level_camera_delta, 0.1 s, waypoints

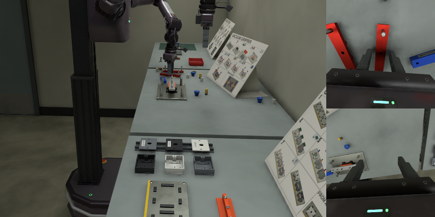R 181 234 1390, 0 100 0, -12 0 -99, 79. L 54 512 1956, 0 100 -1, -31 0 -95, 40. Base. Camera 1390, 1 36 93, 100 -2 0

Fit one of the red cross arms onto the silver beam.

R499500501500499501500 L499509500501499500500 B500500500
